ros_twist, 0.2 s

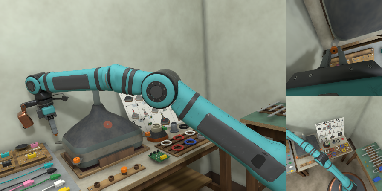R 825 647 123, 1 -11 -99, -100 -7 0, 22. Camera -206 680 433, 88 -43 -20, -45 -89 -10

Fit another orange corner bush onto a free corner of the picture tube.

twist: {linear: {x: 0.000, y: -0.002, z: -0.012}, angular: {x: 0.00, y: 0.00, z: 0.00}}
gripper: {position: 0.014}
